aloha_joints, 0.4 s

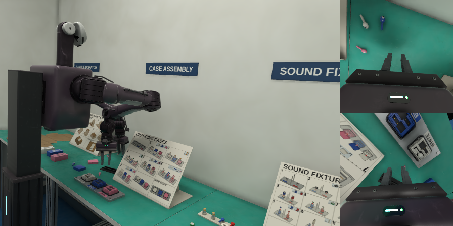R joints 84 10 -112 111 -71 -13 137, 306 1 88, 0 -1 -100, -80 60 0, 26. L joints 82 32 -110 80 -61 -11 150, 551 180 62, 16 3 -99, 20 -98 0, 26. Torso joints 786. Base. Camera -441 -1076 550, 76 64 -12, 65 -75 8
[1.436, 0.552, -1.915, 1.402, -1.062, -0.189, 2.623, 0.23, 1.470, 0.177, -1.954, 1.938, -1.233, -0.233, 2.383, 0.23, 0.786, 0.000, 0.000, 0.000]

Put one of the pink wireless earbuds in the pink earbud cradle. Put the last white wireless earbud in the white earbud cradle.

[1.433, 0.593, -1.866, 1.176, -1.108, -0.162, 2.780, 0.23, 1.413, -0.003, -1.937, 1.742, -1.235, -0.221, 2.450, 0.23, 0.786, 0.000, 0.000, 0.000]
